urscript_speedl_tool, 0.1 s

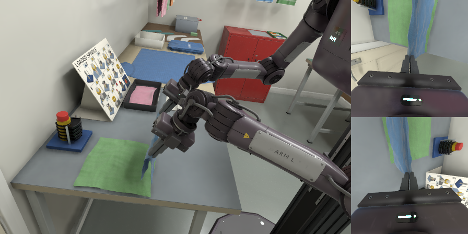R 7 433 688, -52 86 3, -85 -52 5, 2. L -9 435 467, -51 86 4, 86 51 -5, 2. Base. Camera 606, 7 55 84, 99 -12 0

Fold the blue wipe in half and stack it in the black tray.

speedl(in_tool([0.000, 0.035, 0.010, -0.04, -0.01, 0.03]), a=5) # right
rq_move(243) # right
speedl(in_tool([0.001, -0.043, 0.008, 0.06, -0.02, 0.03]), a=5) # left
rq_move(255) # left
set_base([0.000, 0.000, 0.00])
